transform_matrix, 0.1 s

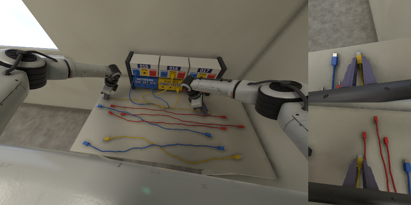R 521 -263 17, -7 -61 -79, -99 12 -1, 15. L 545 410 16, -1 50 -86, 100 2 0, 15. Base. Camera 142 11 577, 58 8 -81, 14 -99 0
right matrix: -0.100 -0.993 -0.067 0.521 -0.782 0.120 -0.612 -0.263 0.615 -0.009 -0.788 0.017; gripper: 0.015
left matrix: -0.019 1.000 -0.007 0.545 0.864 0.020 0.503 0.410 0.503 0.004 -0.864 0.016; gripper: 0.015
base: 0.000 0.000 0.000

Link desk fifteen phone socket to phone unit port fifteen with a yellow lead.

right matrix: -0.051 -0.998 -0.039 0.519 -0.785 0.064 -0.616 -0.261 0.617 0.000 -0.787 0.027; gripper: 0.009
left matrix: 0.018 1.000 0.015 0.544 0.864 -0.024 0.503 0.407 0.503 0.004 -0.864 0.027; gripper: 0.009
